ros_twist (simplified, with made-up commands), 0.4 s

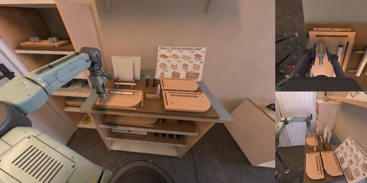R 667 269 95, 0 0 -100, 100 1 0, 31. Base. Head 5 40. Camera 241 7 487, 76 7 -64, 9 -100 0

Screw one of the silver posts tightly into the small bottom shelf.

twist: {linear: {x: 0.000, y: -0.002, z: 0.000}, angular: {x: -0.01, y: 0.00, z: 0.61}}
gripper: {position: 0.000}
cmd_vel: {linear: {x: 0.000, y: 0.000}, angular: {z: 0.000}}
head: {pan: 0.00, tilt: 0.00}
